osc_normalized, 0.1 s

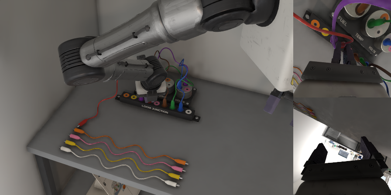R 126 -67 983, -36 61 -71, -31 -79 -52, 94. L 425 252 894, 37 -6 -93, -16 -99 0, 11. Base. Camera -582 568 1827, 71 -22 -66, -29 -96 0

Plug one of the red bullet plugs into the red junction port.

[0.000, 0.000, 0.000, 0.000, 0.000, 0.000, -1.00, -0.010, 0.006, -0.006, 0.000, 0.000, 0.000, 1.00, 0.000, 0.000, 0.000]
